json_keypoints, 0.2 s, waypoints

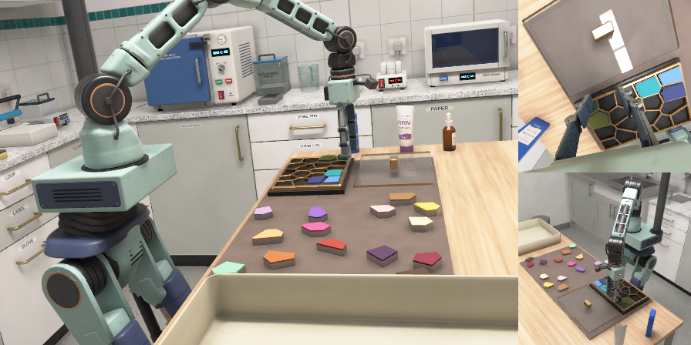R 509 377 84, 1 1 -100, -16 -99 -1, 57. Base. Camera 683 -1064 447, -28 92 -27, 96 25 -12
{"arm": {"points": [507.6, 375.9, 203.7, 515.2, 414.9, 84.0, 503.0, 338.5, 83.4]}, "base": [0.0, 0.0, 0.000]}

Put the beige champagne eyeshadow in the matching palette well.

{"arm": {"points": [532.9, 319.0, 205.1, 546.4, 356.2, 85.4, 521.2, 283.0, 84.9]}}
